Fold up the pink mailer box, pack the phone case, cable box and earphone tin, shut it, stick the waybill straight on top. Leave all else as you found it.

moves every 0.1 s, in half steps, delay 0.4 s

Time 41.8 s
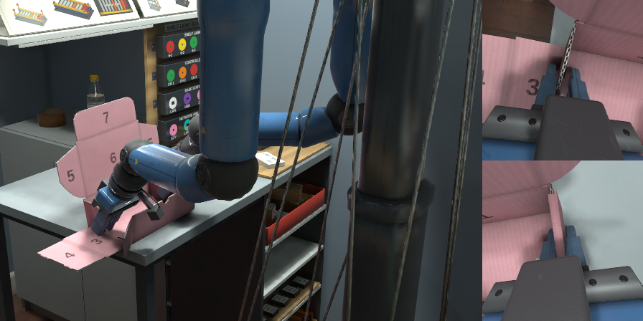C519 R455649610455582536556495583014e558585575 L425652567455584532556498583021e496586485

R507534517
R507542517 L500526488494498497500
R510548517
hold
R510546517
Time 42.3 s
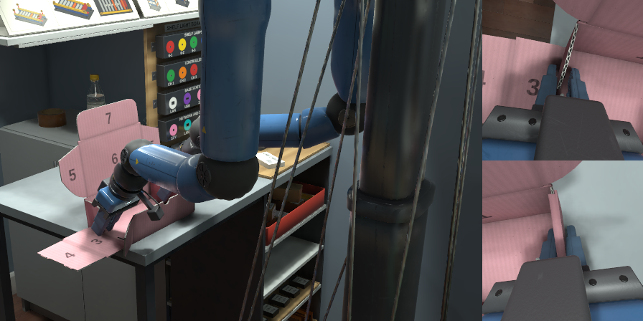C519 R455650611453581535556496583014e558585575 L425652567455583532556498583020e496585486

hold
hold
hold
R510544517505500497508
R508546518
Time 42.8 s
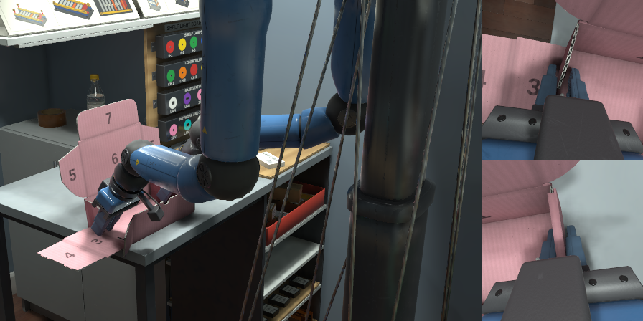C519 R455651611453581535556496583014e557585575 L425652567454583532555498583020e496585485

R508548518
R508548518
R508546518506500499508
hold
hold
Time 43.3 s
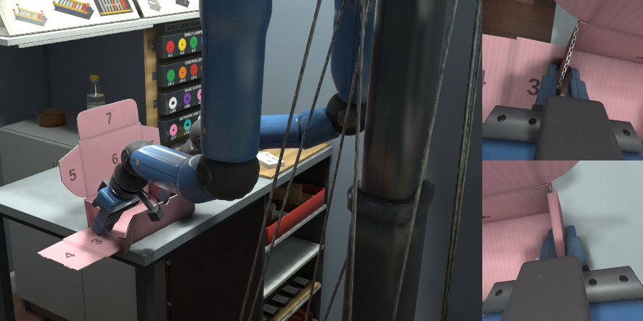C519 R455651611455582535556496583015e557585575 L425652567454583532555498583020e496585485

hold
hold
hold
hold
hold
